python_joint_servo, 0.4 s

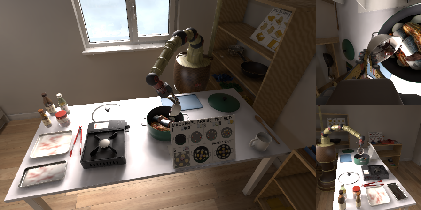R joints 40 59 11 45 27 94 -52, 641 -350 234, -5 63 -78, 11 -77 -63, 4. Torso joints 241. Base. Camera 1599 -663 1022, -76 14 -63, 19 98 -1
arm.servo_j([0.700, 1.022, 0.185, 0.792, 0.466, 1.645, -0.916])
arm.gripper.move(0.004)
torso.move(0.241)
base.move(0.000, 0.000, 0.000)

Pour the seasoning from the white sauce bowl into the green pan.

arm.servo_j([0.699, 1.017, 0.188, 0.798, 0.467, 1.640, -0.918])
arm.gripper.move(0.000)
